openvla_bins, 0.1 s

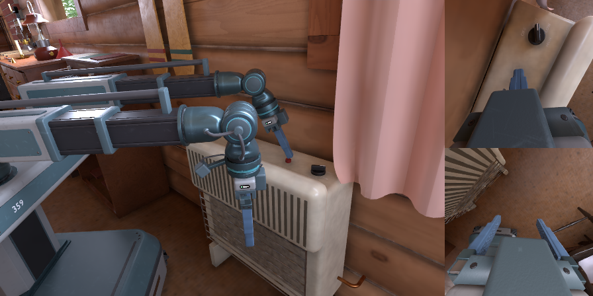R 56 167 605, 11 89 44, -4 44 -90, 80. L 199 16 836, 47 83 31, -31 48 -82, 0. Camera 1032, -11 -89 -44

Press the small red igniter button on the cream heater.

128 128 128 128 128 128 255 128 127 128 128 128 128 0
